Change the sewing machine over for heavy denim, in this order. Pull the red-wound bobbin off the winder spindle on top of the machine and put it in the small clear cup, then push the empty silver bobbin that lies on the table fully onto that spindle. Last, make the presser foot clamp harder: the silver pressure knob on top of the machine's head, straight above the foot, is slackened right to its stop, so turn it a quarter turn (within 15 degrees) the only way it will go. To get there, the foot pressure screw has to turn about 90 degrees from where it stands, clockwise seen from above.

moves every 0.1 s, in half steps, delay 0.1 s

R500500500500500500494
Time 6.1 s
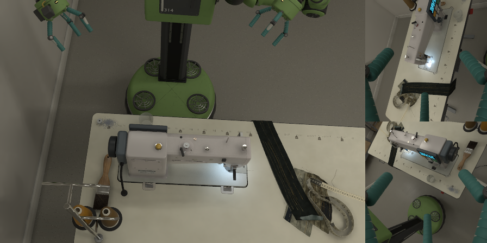C564 R438727426557566452437498423102e392743496 L582734444444562444442519579102e644755502

R514508491502506498500
R537522480506516498489
R562538465510528496500
R580550456512534495494
R588554452512538493500
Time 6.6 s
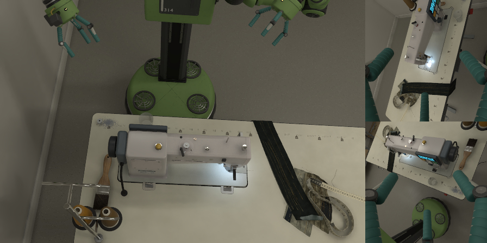C564 R443731423554567449430502429090e393743495 L582734444444562444442519579102e644755502

R590556452512540493495
R590554450512540491500
R590554450512540491494
R590554452512540493500
R590556452512540493494e553472429
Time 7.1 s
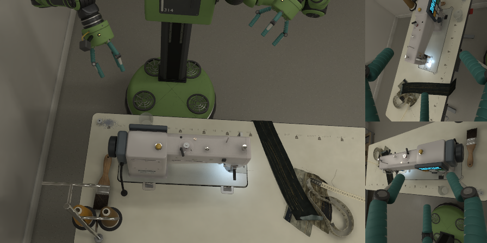C564 R466745410538571440410513458072e398742484 L582734444444562444442519579102e644755502

R590556452512540493500e563474425
R588554452512540491494
R588554452512542491500
R588554452514542493495
R588556452514540493500
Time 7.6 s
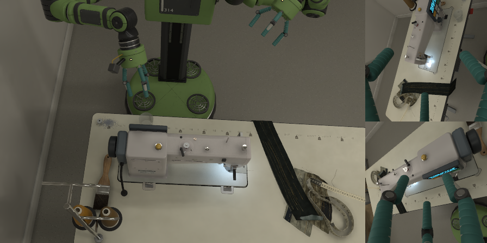C564 R487758399522575438403521491056e413737466 L582734444444562444442519579102e644755502

R590554452512540493494
R590554454512540491500
R588554454512540493494
R588556454512540493500
R588556454512540493496
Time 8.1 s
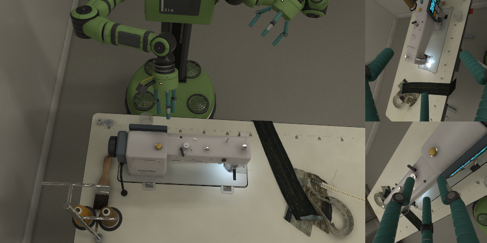C564 R509771388506581442406525525041e439736450 L582734444444562444442519579102e644755502

R582556452512540491500
R572556451510536494500
R548554454508526496500
R526550457
R507534468
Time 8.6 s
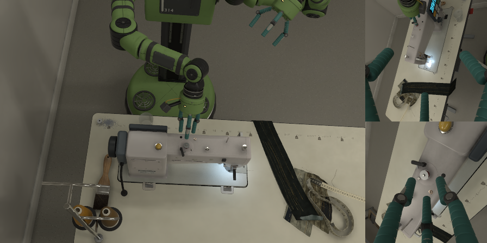C564 R525784377494586449418525551037e469742445 L582734443444562444442519579102e644755502

R499518482
hold
hold
hold
R500500498
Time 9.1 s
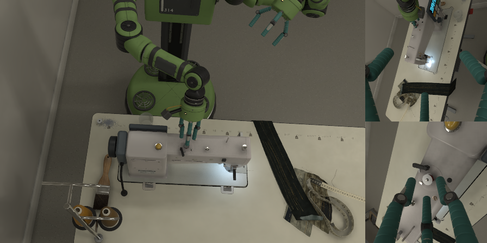C564 R526787374495586449418525551037e473745445 L582734444444562444442519579102e644755502

R497506488
R495512478
R495516476
R495516480
R497516488
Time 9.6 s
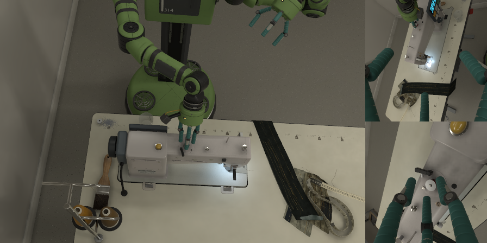C564 R525790370495586449418525551037e475746445 L582734443444562444442519579102e644755502

R498516492
R500512496
hold
R502500500500500498500
R500500500500500498463
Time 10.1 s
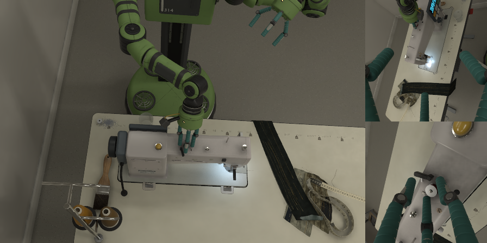C564 R525792369495586449418525551037e476748445 L582734443444562444442519579102e644755502

hold
hold
R498500500
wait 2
R498488500
R498476502
